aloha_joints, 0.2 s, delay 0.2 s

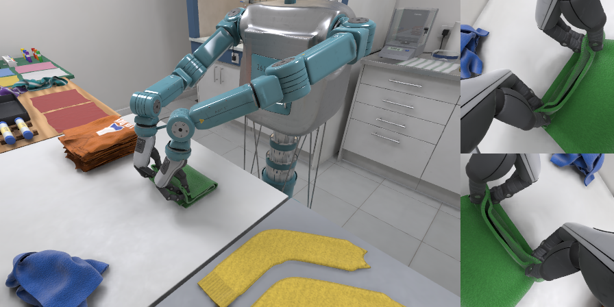R joints 67 -1 -49 40 37 -77 17, 594 -67 857, -39 -9 -92, 89 22 -40, 1, tips 15 36 126, 21 53 126, 4 52 127. L joints 86 2 -109 39 93 -58 26, 596 69 858, -39 9 -92, -89 23 40, 3, tips 15 -32 126, 21 -49 125, 5 -52 125. Torso joints 331. Base. Camera 895 589 1364, -58 -61 -54, -72 69 0
[1.508, 0.040, -1.909, 0.688, 1.624, -1.004, 0.450, 0.03, 0.015, -0.032, 0.126, 0.021, -0.049, 0.125, 0.005, -0.052, 0.125, 1.170, -0.024, -0.859, 0.696, 0.650, -1.341, 0.298, 0.01, 0.015, 0.036, 0.126, 0.021, 0.053, 0.126, 0.004, 0.052, 0.127, 0.331, 0.000, 0.000, 0.000]

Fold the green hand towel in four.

[1.516, 0.071, -1.927, 0.763, 1.567, -0.926, 0.524, 0.49, 0.015, -0.015, 0.125, 0.021, -0.080, 0.125, 0.004, -0.076, 0.125, 1.138, 0.004, -0.864, 0.770, 0.620, -1.295, 0.330, 0.52, 0.015, 0.012, 0.124, 0.021, 0.080, 0.125, 0.004, 0.078, 0.126, 0.331, 0.000, 0.000, 0.000]
